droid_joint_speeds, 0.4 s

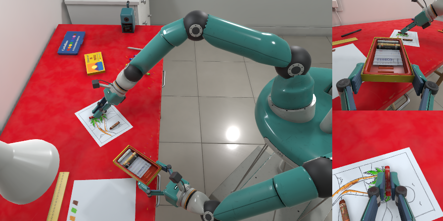R joints 51 52 71 86 14 63, 562 -671 23, 69 -26 -68, -35 -94 0, 9. L joints -22 95 46 94 47 43, 597 -309 58, 16 -97 -18, -99 -16 0, 78. Torso joints 510. Camera 830 12 843, -44 -47 -76, -73 69 0

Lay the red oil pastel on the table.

[0.00, 0.00, 0.00, 0.00, 0.00, 0.00, 0.75, 0.00, 0.00, 0.00, 0.00, 0.00, 0.00, 0.25, 0.000]
